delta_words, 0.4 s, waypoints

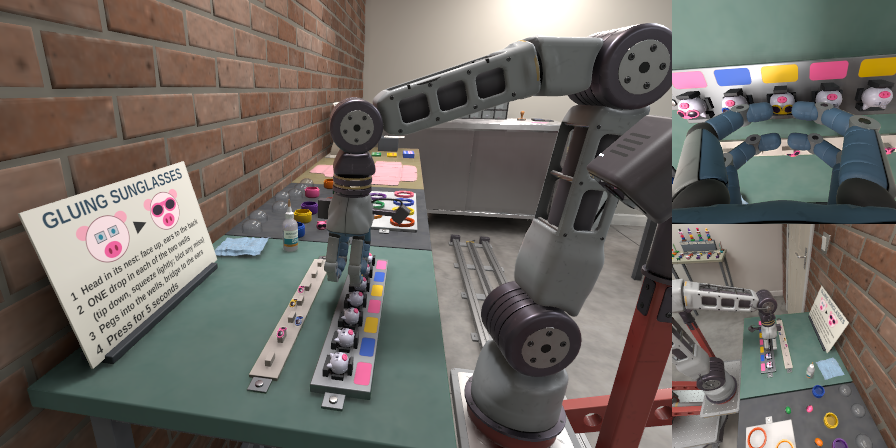R 24 301 600, -2 100 2, -22 2 -98, 18, tips 18 -18 131, 18 16 131, -18 11 128, -18 -11 128. Camera 332, 0 32 95, 100 -1 0

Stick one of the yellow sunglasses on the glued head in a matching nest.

R down 3 close 15t500504498i500494497m500500500r500500500
